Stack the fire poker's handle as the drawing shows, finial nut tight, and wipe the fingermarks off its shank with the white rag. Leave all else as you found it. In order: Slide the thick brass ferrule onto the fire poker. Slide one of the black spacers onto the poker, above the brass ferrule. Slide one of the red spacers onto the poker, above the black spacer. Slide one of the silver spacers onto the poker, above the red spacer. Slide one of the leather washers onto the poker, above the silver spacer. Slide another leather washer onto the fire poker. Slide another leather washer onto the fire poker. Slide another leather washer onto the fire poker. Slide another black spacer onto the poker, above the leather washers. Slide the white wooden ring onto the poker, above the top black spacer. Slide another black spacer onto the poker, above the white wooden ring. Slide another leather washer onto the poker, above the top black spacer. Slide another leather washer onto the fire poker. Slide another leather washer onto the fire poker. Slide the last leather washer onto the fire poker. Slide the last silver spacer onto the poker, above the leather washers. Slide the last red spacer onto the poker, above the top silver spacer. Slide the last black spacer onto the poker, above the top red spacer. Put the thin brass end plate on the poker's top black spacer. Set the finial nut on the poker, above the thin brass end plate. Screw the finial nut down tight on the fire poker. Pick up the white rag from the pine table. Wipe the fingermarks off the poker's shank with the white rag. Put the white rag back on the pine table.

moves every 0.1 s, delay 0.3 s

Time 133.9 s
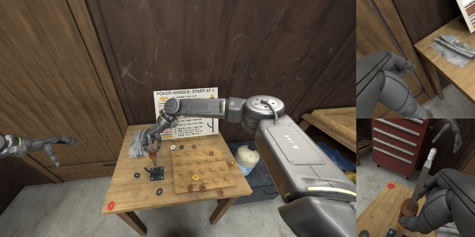C539 R472604328498590457401493490018t514518605i513559605m505538552r491536547l482535542e561552320 L386604325534594498494500400081t513510603i518411604m503410605r489410602l476412586e371551229

Rt500503500i500497500
R501500501t500499500i500501500
Rt500499500i500501500
R501499501t500498500i500502500
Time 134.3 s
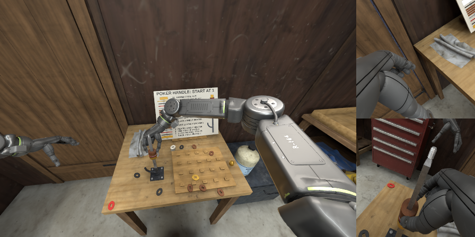C539 R472604328498590457401493490018t514518604i513560605m505538552r491536547l482535542e561552320 L385604325534594498494500400081t513510603i518411604m503410605r489410602l476412586e371551229

R501499502t500498500i500502500
R501498506t500495500i500506500m500500502r500499501l500499501
R501498512t499490500i500510500m500499505r500497503l501498502
R506499518500502499500t499487500i500513500r500500504l500499503
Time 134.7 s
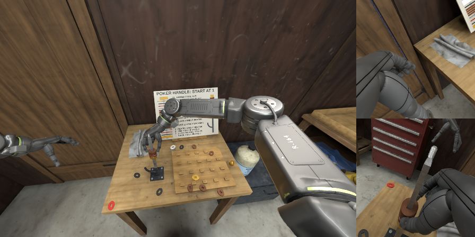C539 R472604329499590457401494490021t514516605i513562606m505538552r491536547l482535542e561552320 L386604325534594498494500400081t513510603i518411604m503410605r489410602l476412586e371551229

R514501522500504498500m500500505r500499503l501498504
R528506522501507497500m500500505r500500505l500499505
R541511520501509496500
R553515516501512495500m500500503r500500503e539501492
